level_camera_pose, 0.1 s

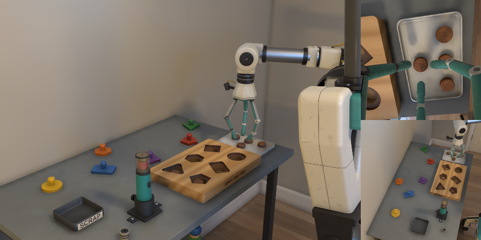R 222 595 1382, -1 100 -1, 97 1 24, 39, tips 0 -26 200, 23 13 199, -23 13 200. Base. Camera 1425, 0 36 93, 100 0 0
R555649595499600499597501524039t500500500i500500500m500500500 B500500500

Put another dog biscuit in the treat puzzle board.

R555654596499600499597501524040i501501500
